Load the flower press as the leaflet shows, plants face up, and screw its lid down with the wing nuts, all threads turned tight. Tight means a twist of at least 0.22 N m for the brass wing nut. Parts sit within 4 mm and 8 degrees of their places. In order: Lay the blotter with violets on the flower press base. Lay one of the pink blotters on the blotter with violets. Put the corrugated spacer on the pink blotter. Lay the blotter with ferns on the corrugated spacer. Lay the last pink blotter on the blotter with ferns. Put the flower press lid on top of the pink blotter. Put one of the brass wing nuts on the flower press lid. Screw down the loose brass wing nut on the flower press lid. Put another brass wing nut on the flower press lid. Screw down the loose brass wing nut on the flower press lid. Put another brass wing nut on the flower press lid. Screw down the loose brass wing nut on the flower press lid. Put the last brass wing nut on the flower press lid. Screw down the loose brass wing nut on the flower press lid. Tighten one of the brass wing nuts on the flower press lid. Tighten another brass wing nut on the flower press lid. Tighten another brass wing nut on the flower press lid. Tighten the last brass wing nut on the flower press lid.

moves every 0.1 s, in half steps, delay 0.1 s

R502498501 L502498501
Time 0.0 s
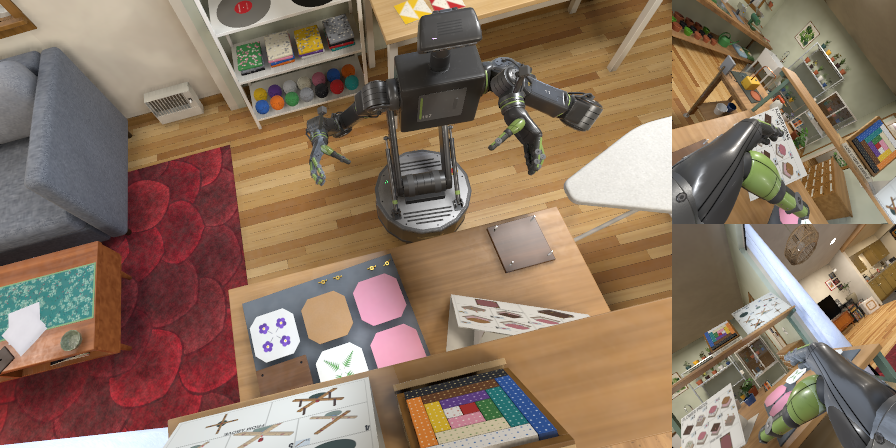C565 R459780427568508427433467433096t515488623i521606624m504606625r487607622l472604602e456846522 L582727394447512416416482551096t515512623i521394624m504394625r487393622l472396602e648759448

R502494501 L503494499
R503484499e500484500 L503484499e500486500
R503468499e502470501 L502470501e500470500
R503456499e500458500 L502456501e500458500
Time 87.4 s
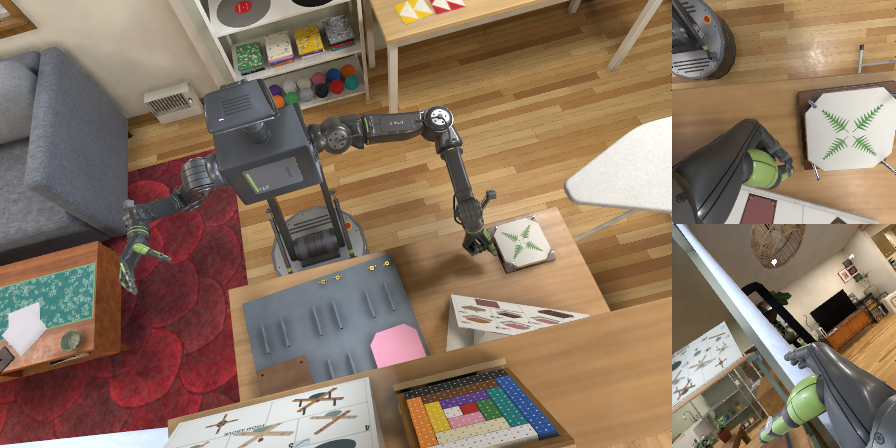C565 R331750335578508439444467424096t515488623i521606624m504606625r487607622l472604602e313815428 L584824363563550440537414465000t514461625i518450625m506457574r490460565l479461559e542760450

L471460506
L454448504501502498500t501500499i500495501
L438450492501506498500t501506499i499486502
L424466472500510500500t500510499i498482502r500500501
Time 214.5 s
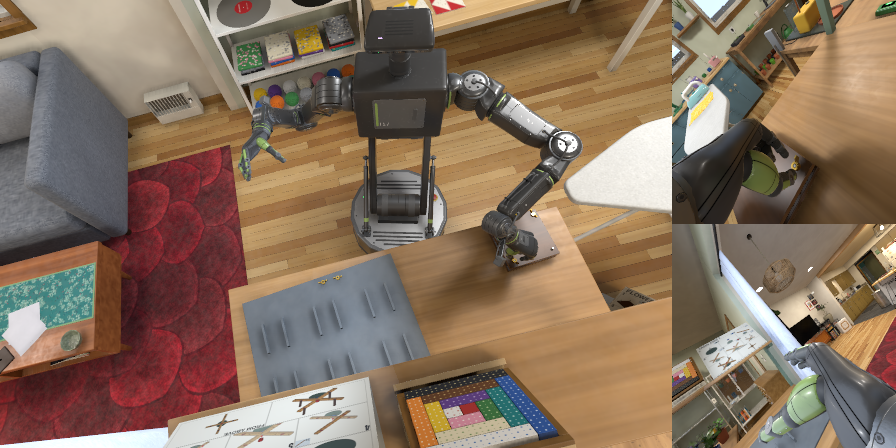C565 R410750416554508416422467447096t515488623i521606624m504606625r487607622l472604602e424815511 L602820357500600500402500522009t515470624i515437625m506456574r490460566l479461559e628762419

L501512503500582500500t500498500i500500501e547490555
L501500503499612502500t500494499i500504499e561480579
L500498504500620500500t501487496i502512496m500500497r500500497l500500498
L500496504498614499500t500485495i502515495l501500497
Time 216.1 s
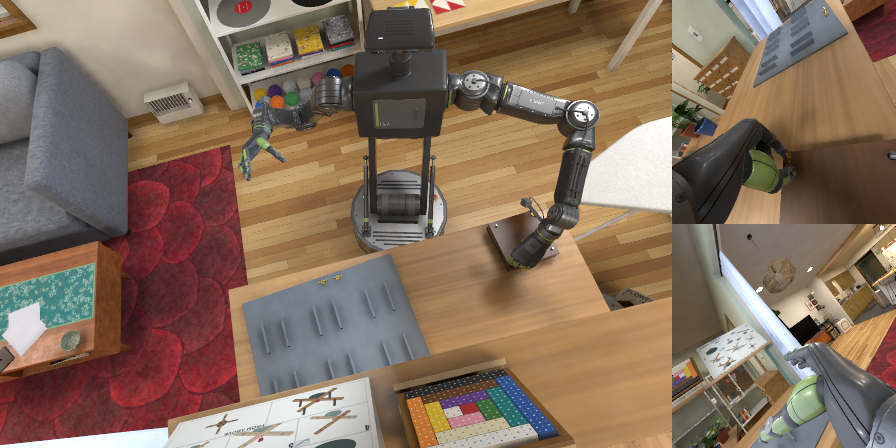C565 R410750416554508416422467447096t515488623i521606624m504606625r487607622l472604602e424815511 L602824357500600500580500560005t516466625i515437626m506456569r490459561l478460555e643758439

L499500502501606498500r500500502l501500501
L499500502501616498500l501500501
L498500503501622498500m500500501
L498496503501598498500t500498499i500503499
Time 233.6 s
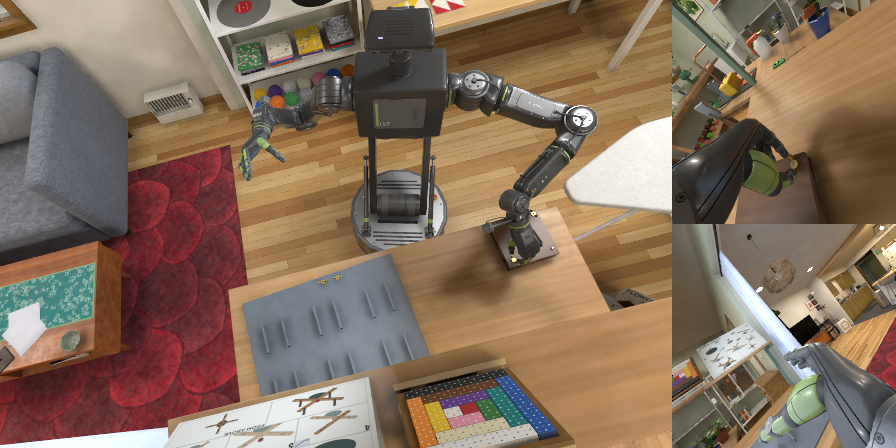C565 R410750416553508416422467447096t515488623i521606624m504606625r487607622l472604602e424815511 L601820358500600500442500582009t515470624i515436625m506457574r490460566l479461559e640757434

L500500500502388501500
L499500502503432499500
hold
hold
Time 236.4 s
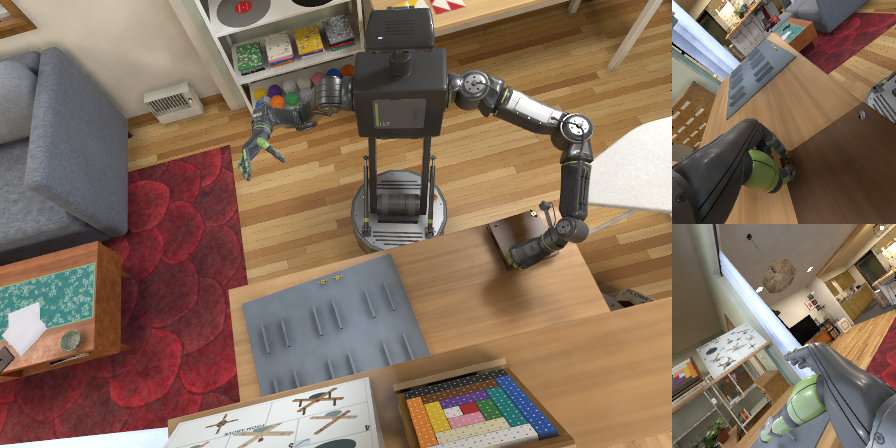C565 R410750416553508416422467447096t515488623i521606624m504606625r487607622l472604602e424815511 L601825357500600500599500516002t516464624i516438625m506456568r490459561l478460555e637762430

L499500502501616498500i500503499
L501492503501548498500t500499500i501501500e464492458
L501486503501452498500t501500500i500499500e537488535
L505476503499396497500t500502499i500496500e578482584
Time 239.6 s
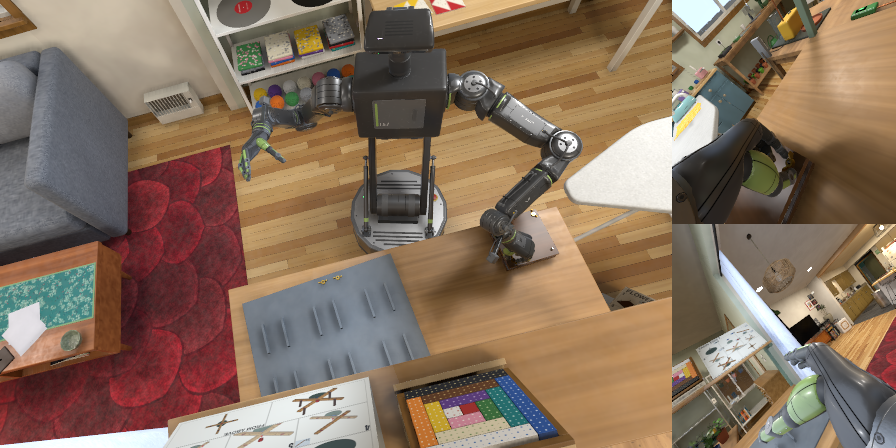C565 R410750416554508416422467447096t515488623i521606624m504606625r487607622l472604602e424815511 L601825358500600500409500541006t515468624i515438625m507457574r490459566l479461559e631764422

L500496504500616500500t501481493i503519493m500500497r500500497l500500498e555470585
L501496503500610500500t501475490i504525489
L499496502500602500500t500480492i504523490m500500497r500500497l501499497
L499500502500590500500t500486494i502518492m500500497r500500497
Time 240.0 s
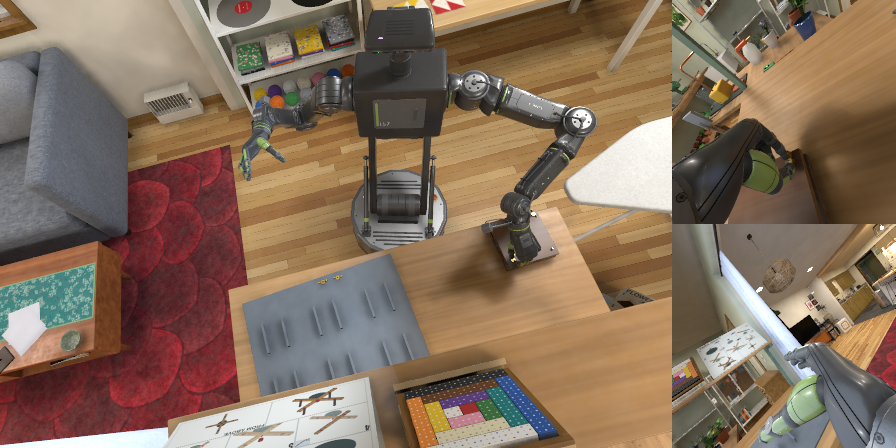C565 R410750416554508416422467447096t515488623i521606624m504606625r487607622l472604602e424815511 L601825358500600501469500595000t517459621i517443624m507456572r490459563l479461557e642759439

L499502502499576502500t501492497i499510496m500500497l501499498e510484522
L503500502499566502500t502497499i499505498m500500497r500500497l500500498
L503502502500564500500t500502500i500501500m500500497l500500498
L502502501500564500500t499504501i499498500m500500497r500499497l500500498
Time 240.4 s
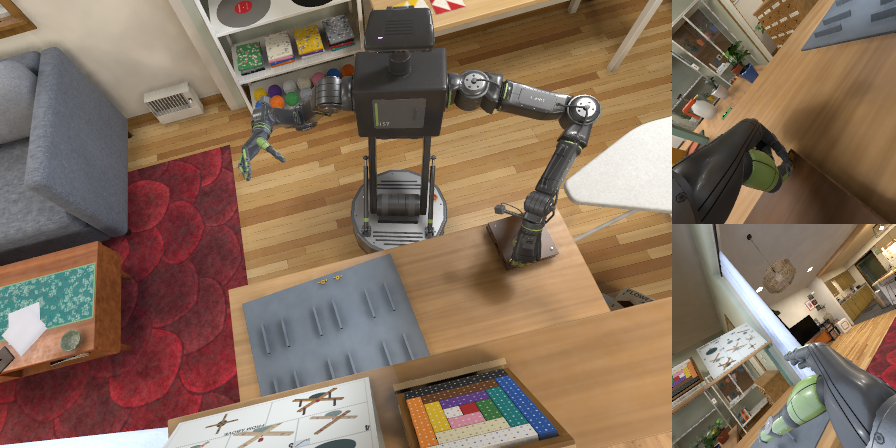C565 R410750416554508416422467447096t515488623i521606624m504606625r487607622l472604602e424815511 L601825358500600500533500594000t517458621i517445623m507456568r490459560l479460554e645756445

L503502499500564500500t498506502i499497501m500500497l500499498
L503502499500564500500t498506502i499496501m500499499r499499500l500499500
L503502499501566498500m500500501r499500502l500500501
L504504500501578498500m500500503l500501502
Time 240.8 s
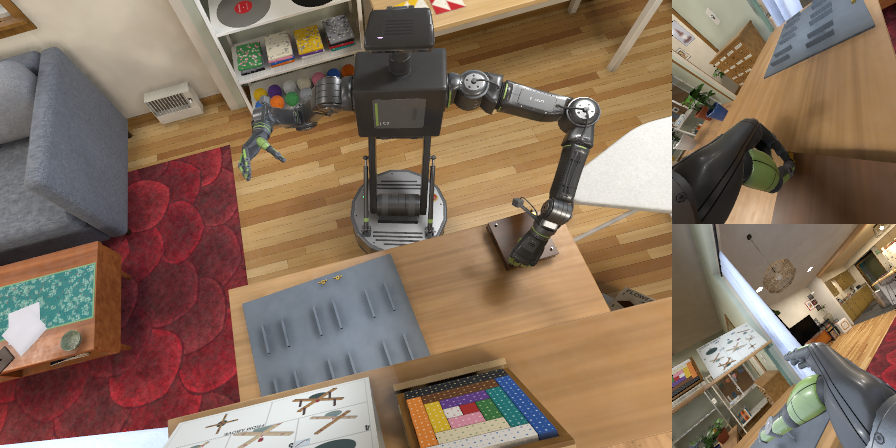C565 R410750416554508416422467447096t515488623i521606624m504606625r487607622l472604602e424815511 L601824357500600500572500569000t518460622i516443623m507456565r490458558l478459553e643758440

L503504499503592499500m500501503r500500503l501501502
L500504500503604499500t497500500i500501500m500500503
L500506500503614499500t498496499i501504499m499500500r501500500
L500506500503620499500t499494499i501506499m500499498r500499497l500499498
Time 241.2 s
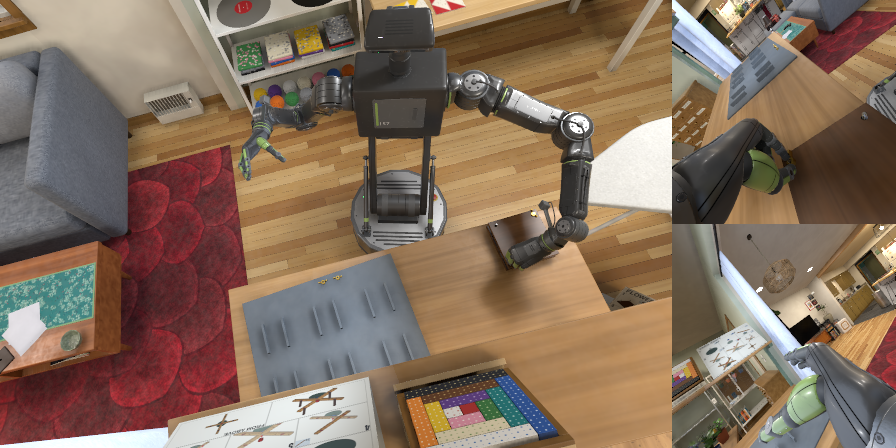C565 R410750416553508416422467447096t515488623i521606624m504606625r487607622l472604602e424815511 L601824357500600499600500506000t517464623i516441624m507456569r490459561l479460555e634762425

L501506503502618497500m500500498r500500498l500500498
L501500503502550497500t499497499i501504499l500500499
L503492502503454499500t498503500i500498500m500500502r500500502l500500502e534490533
L504482505502396501500t498507501i499493502m500499504r500500504l500501504
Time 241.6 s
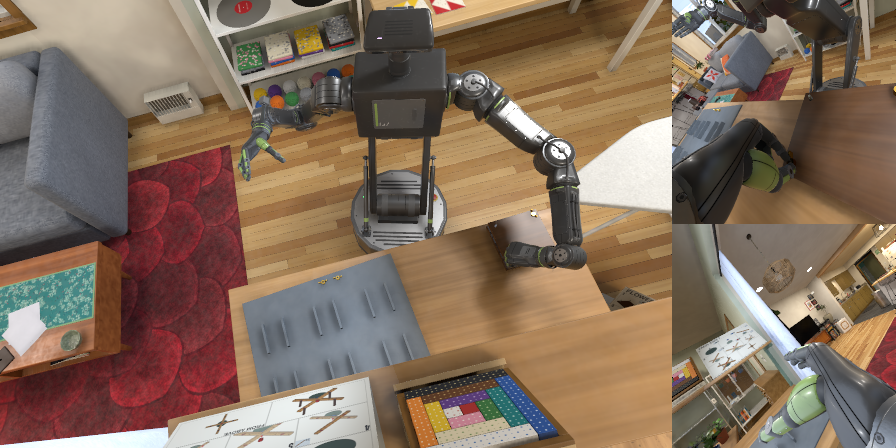C565 R409750416553508416422468447096t515488623i521606624m504606625r487607622l472604602e424815511 L601824357500600499587500451000t517463624i516443624m507456567r490459559l479460553e624764414

L503472506499380502500t498509501i498492501m500500505r500501504l500501503
L500474504499384502500t499506501i499495501m500499504r500500502l500500502
L496484502499394502500m499500502r500500502l500500502
L495492501499404502500m499500502r500500502
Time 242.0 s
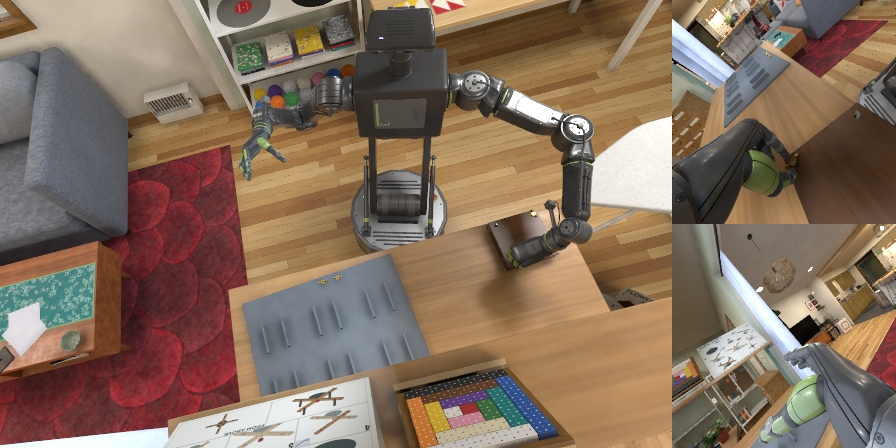C565 R411750416554508416422467447096t515488623i521606624m504606625r487607622l472604602e424815511 L602821357501600500596499528010t515470624i515436625m507456572r490459563l478461557e639760433

L495496501498418503500t500499500i500501500
L497496501498428503500t500499500r500501502l501500501
L499498502499430502500m500501501l501500501
L497498501502432501500
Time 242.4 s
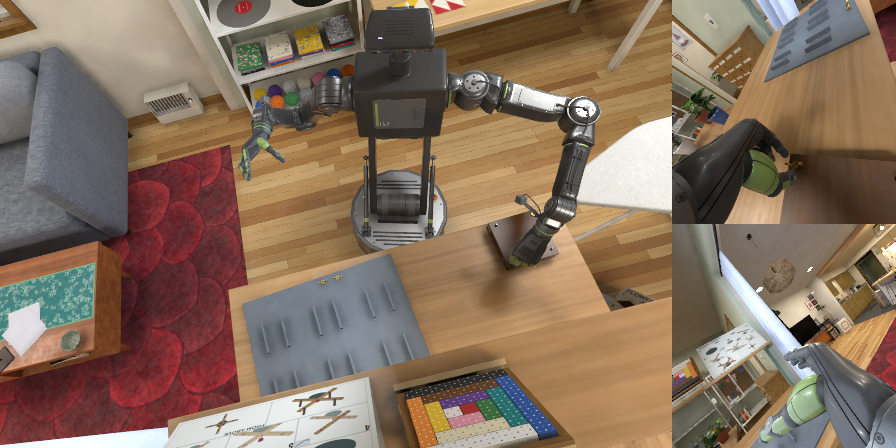C565 R410750416554508416422467447096t515488623i521606624m504606625r487607622l472604602e424815511 L601820358500600500556500583010t515470624i515436625m506456573r490460566l479461559e645757446

L497498501502432501500
L497498501500430500500
L498498499497426501500
L498498499499416502500
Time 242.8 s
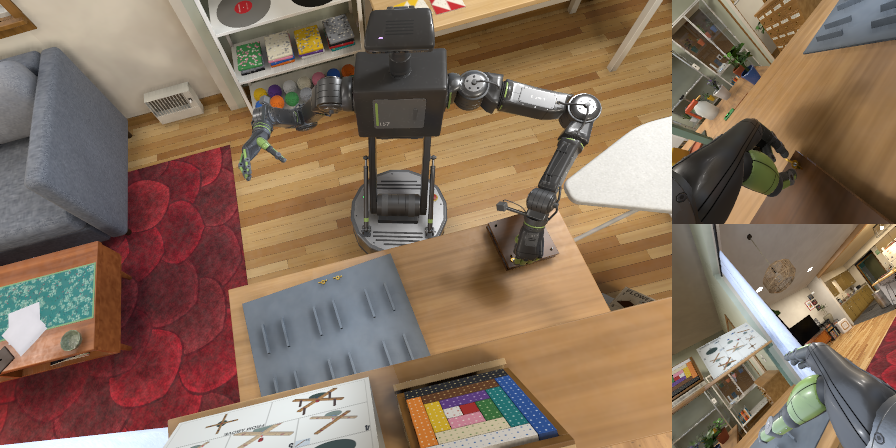C565 R410750416554508416422467447096t515488623i521606624m504606625r487607622l472604602e424815511 L601820358500600501515499599009t515470624i515436625m506457574r490460566l479461559e645757446

L501498498500408500500e480510451
L499498497500396500500
L499498497500386500500
L500502500500380500500e440518408
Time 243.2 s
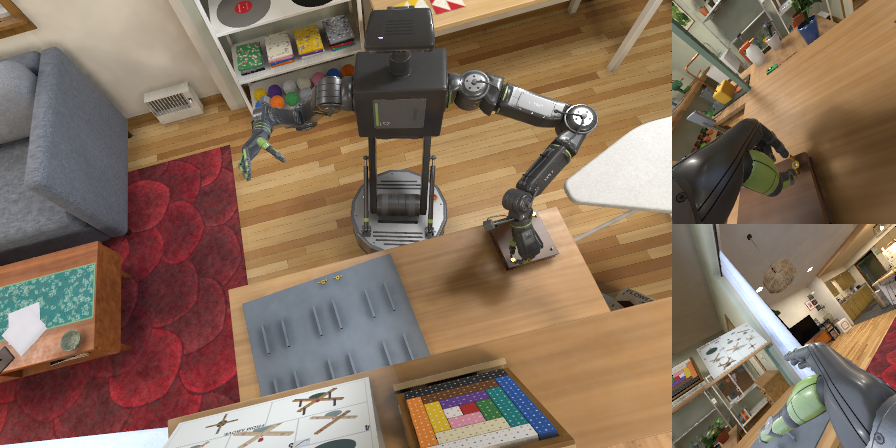C565 R410750416553508416422467447096t515488623i521606624m504606625r487607622l472604602e424815511 L601820358499600500440500580009t515470624i515436625m506457574r490460566l479461559e638761431

L500502500502382501500
L499498502503414499500
L498500503503462499500
hold
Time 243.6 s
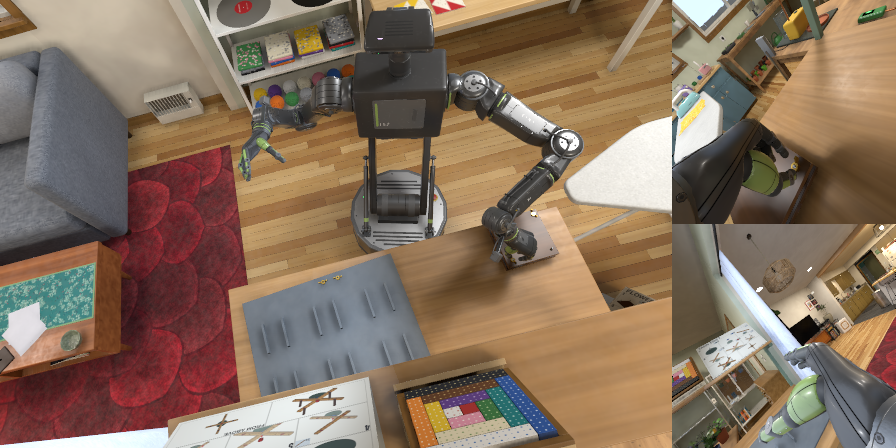C565 R410750416553508416422467447096t515488623i521606624m504606625r487607622l472604602e424815511 L601820358500600499403500526009t515470624i515436625m506457574r490460566l479461559e629763420

hold
hold
hold
L499516502500502500500
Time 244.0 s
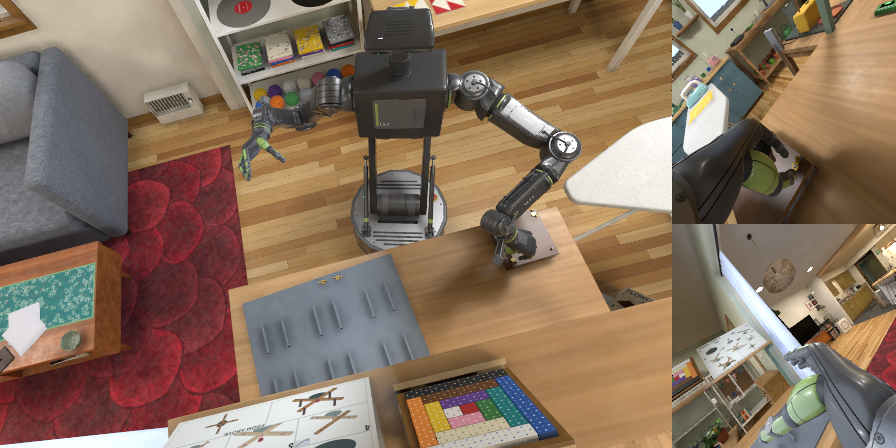C565 R410750416554508416422467447096t515488623i521606624m504606625r487607622l472604602e424815511 L601820358500600500402500522009t515470624i515436625m506457574r490460566l479461559e629764419

L499532502500512500500t500499500
L499526502500554500500t501493498i501506498m500500499r500500499l500500499
L501508503500596500500t500499500i500501500m500499500r499500500l500500501
L502498504500616500500t501492498i501508498m500500499r500500499l500500499
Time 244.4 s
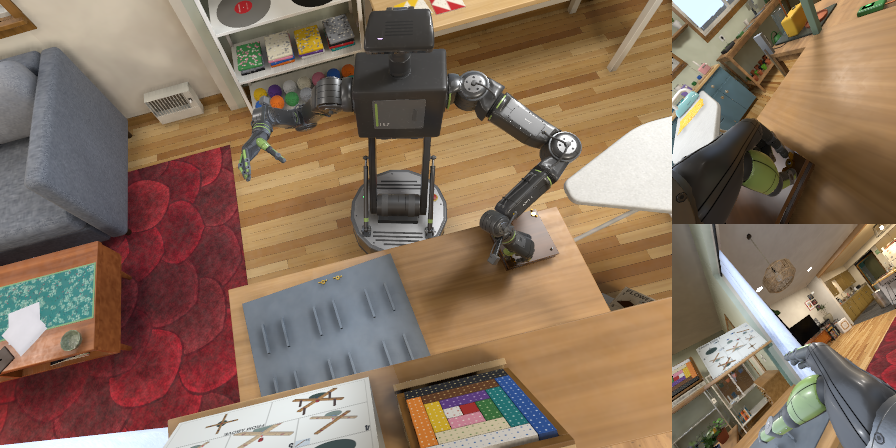C565 R410750416554508416422467447096t515488623i521606624m504606625r487607622l472604602e424815511 L600825358500600500408500538007t515468624i516437625m506457574r490460566l479461559e631765422

L501498503500618500500t501485495i502515495m500500497r500500497l500500497e557470586
L501498503498610499500t501478491i504522491l501500497
L499496502498602499500t500483493i503517493m500500497r500500497l501499497
L499498502500592500500t499487495i502515494m500500497r500500497l501499498
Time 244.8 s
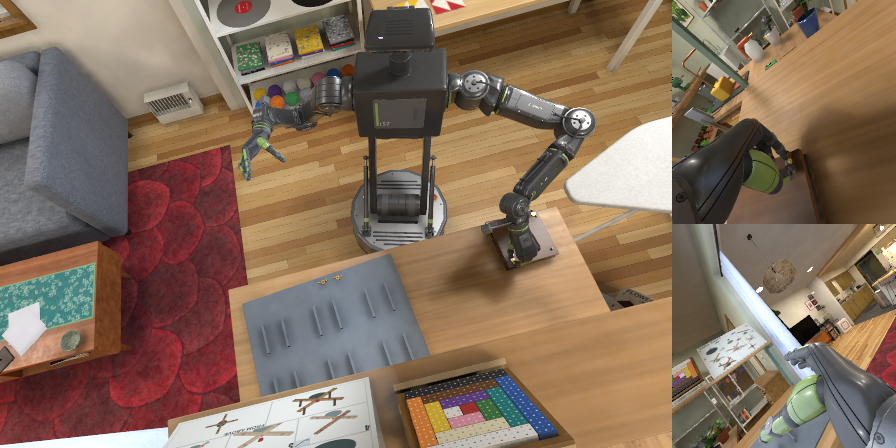C565 R410750416554508416422467447096t515488623i521606624m504606625r487607622l472604602e424815511 L601825358500600501466499594000t517463623i516441624m506457571r490460563l479461557e642760438

L501500503499576502500t500493498i501512496m500500497l500500498e514482529
L502500501499568502500t500495499i501507498m500500497r500500497l500500498
L502500501500566500500t499499500i500503499m500500497l500500498
L503502502500564500500t499502501i499500500m500500497r500499497l500499498
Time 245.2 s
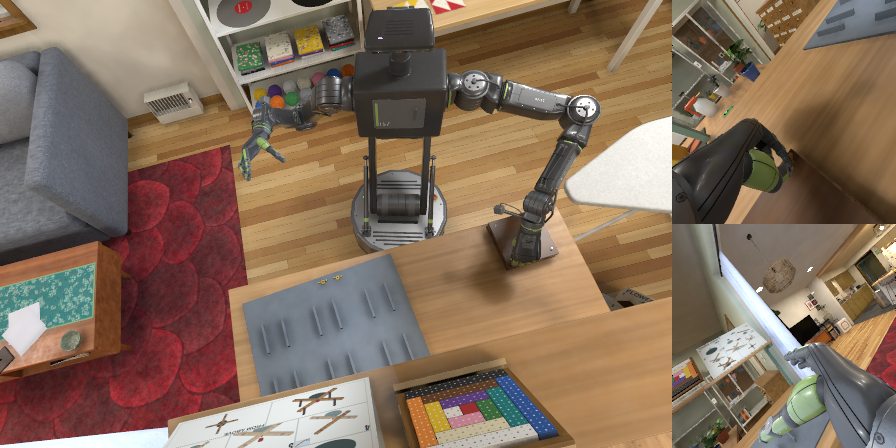C565 R410750416554508416422467447096t515488623i521606624m504606625r487607622l472604602e424815511 L601825358500600500525500597000t517458622i517445623m506457568r490460560l479460554e645756445

L504502500500562500500t498504501i499498500m500500497l500499498
L503502499501564498500t498506502i500497501m500499499r500499499l500499499
L503502499501566498500t497507502i499496501m500499501r500499501l500500501
L503504499500576500500m500500503r500499502l500501503
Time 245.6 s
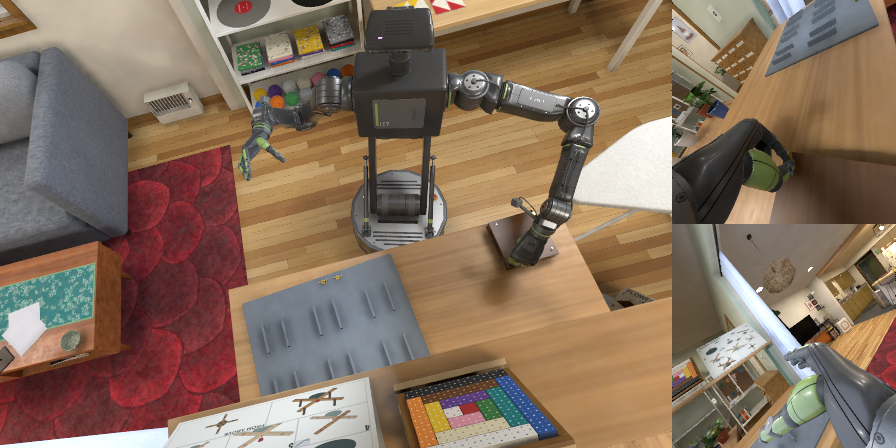C565 R410750416554508416422467447096t515488623i521606624m504606625r487607622l472604602e424815511 L601825358501600500567500575000t518459622i516444623m506456564r490459558l478459552e644757442

L503504499502584501500m500501504r500500503e472510445
L503504499503594499500t497505501m500501504r500501503l501501503
L500504500501608498500t498501500m500500503r500501503
L499506502501618498500t498498500i500501501
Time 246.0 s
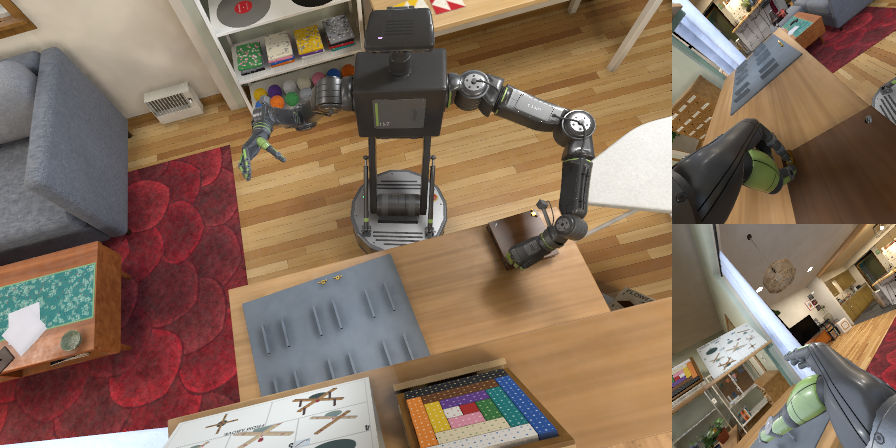C565 R410750416554508416422467447096t515488623i521606624m504606625r487607622l472604602e424815511 L601824357500600499597500523001t517465624i516441624m506457568r490459561l478460555e638760431

L499506502504620498500t498495499i500504500m500499500r499499500
L501504503504598498500t499494498i501505499m500500498r499499498l500499498e420502422
L502506504504552498500t499496499i501503499m500500497r500500497
Lt499498500i500501500r500500498
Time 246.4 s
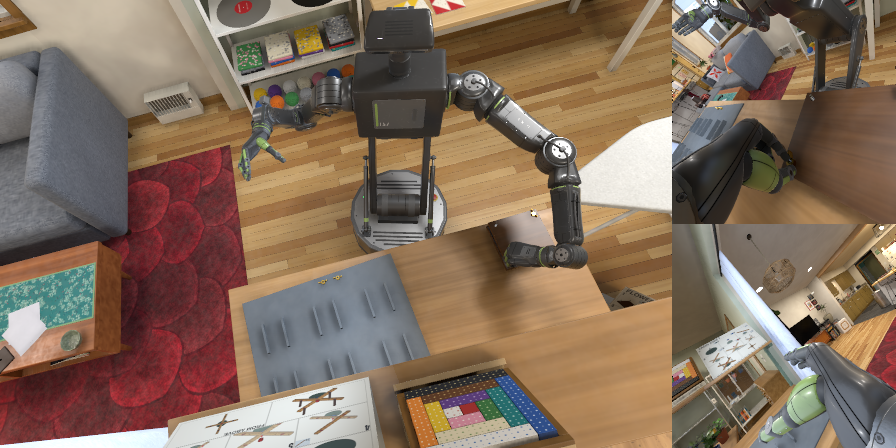C565 R410750416553508416422467447096t515488623i521606624m504606625r487607622l472604602e424815511 L601824357499600499583501445000t517464624i516443624m506456569r490459562l479460556e622762413

Lt499499500i500499500m500500499
Lt499500500i500499501m500500501r500500501l500500501
L503504502501494498500i500499501m500500502
L503500502501480498500t499503500i500496501m500500502r500500502l500500502
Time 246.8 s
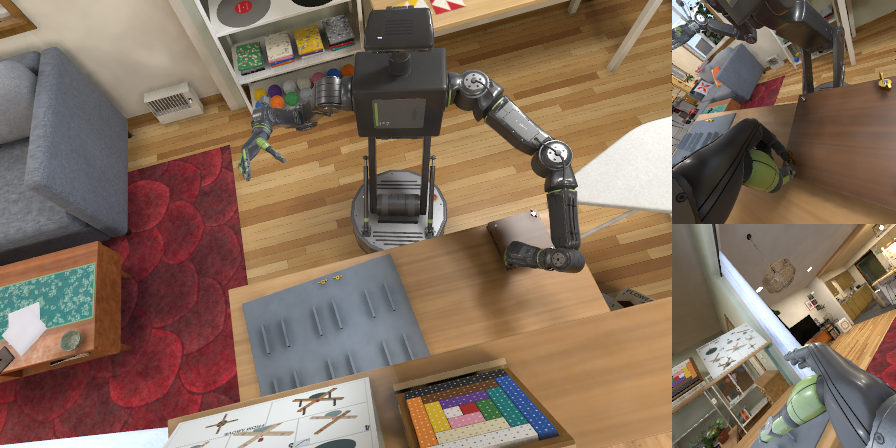C565 R410750416554508416422467447096t515488623i521606624m504606625r487607622l472604602e424815511 L601824357499600500580501439000t516464624i516442624m507456567r490459560l479460554e621762411

L502494504501466498500t499506501i499493501m500500502r500502503
L502482504500454500500t499507501i499492501m500500502r500502503l500500502
L502462504500446500500t499504500m500500502r500501503
L499436502499444502500i500499500m500500502l500500502
